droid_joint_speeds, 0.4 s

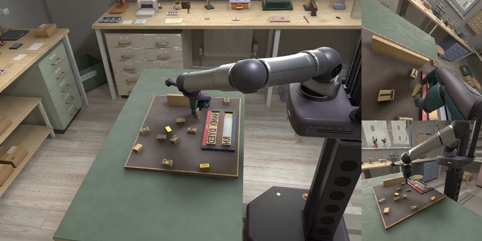R joints -42 77 -62 93 38 55 88, 513 -83 83, 2 6 -100, -37 -93 -6, 19, tips 15 24 124, 15 70 125, 7 45 62, -10 42 56, -22 42 51. Torso joints 779. Base. Camera 336 1000 901, 18 -77 -62, -98 -18 -7

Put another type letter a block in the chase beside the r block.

[-0.04, -0.71, 0.57, 0.89, -0.04, -1.54, -1.46, 0.96, 0.000, 0.000, 0.000, 0.000, 0.000, 0.000, 0.000, 0.000, 0.000, 0.000, 0.000, 0.000, 0.000, 0.000, 0.000, 0.001, 0.000, 0.000, 0.000]
